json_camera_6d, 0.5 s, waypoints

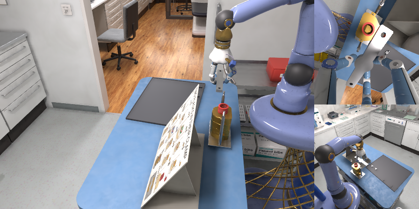R 260 -106 1061, 3 82 58, -97 -11 21, 36, tips 0 -34 146, 19 12 145, -19 11 145. Base. Camera 779, -4 -82 -57
{"arm": {"position": [0.260, -0.106, 1.061], "rotation": [-0.240, 0.568, -0.787, -0.970, -0.113, 0.215], "gripper": 0.036, "thumb": [0.000, -0.034, 0.146], "index": [0.019, 0.012, 0.145], "middle": [-0.019, 0.011, 0.145]}, "base": [0.000, 0.000, 0.000]}

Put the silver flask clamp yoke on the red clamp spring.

{"arm": {"position": [0.271, -0.047, 1.013], "rotation": [-0.236, 0.565, -0.791, -0.971, -0.104, 0.215], "gripper": 0.021, "thumb": [0.000, -0.007, 0.135], "index": [-0.004, -0.008, 0.129], "middle": [0.006, -0.008, 0.127]}, "base": [0.000, 0.000, 0.000]}
